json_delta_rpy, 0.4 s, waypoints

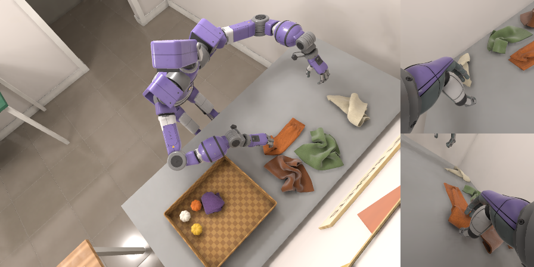R 545 -53 48, 22 18 -96, 73 62 28, 39, tips 15 20 124, 21 74 125, 4 74 125, -12 75 122. L 607 364 152, 0 0 -100, -99 17 0, 52, tips 14 -13 124, 21 -80 125, 4 -80 126, -13 -81 122. Base. Camera 757 -528 1311, -39 24 -89, 80 56 -19

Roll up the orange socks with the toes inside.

{"right": {"position": {"x": -3.6, "y": -18.3, "z": 0.1}, "rotation": {"roll": -0.1, "pitch": 0.0, "yaw": 0.0}, "thumb": {"thumb_x": 0.2, "thumb_y": 0.6, "thumb_z": 0.0}, "index": {"index_x": 0.0, "index_y": -0.5, "index_z": 0.0}, "middle": {"middle_x": 0.1, "middle_y": -0.6, "middle_z": -0.1}, "ring": {"ring_x": 0.0, "ring_y": 0.1, "ring_z": 0.0}}, "left": {"position": {"x": 0.0, "y": 0.2, "z": -0.1}, "thumb": {"thumb_x": 0.1, "thumb_y": -0.5, "thumb_z": 0.0}, "index": {"index_x": 0.0, "index_y": -0.2, "index_z": 0.0}, "middle": {"middle_x": 0.0, "middle_y": 0.6, "middle_z": 0.0}, "ring": {"ring_x": 0.0, "ring_y": 0.4, "ring_z": 0.0}}, "base": {"forward": 3.2, "left": 14.9, "turn_left": 0.1}}
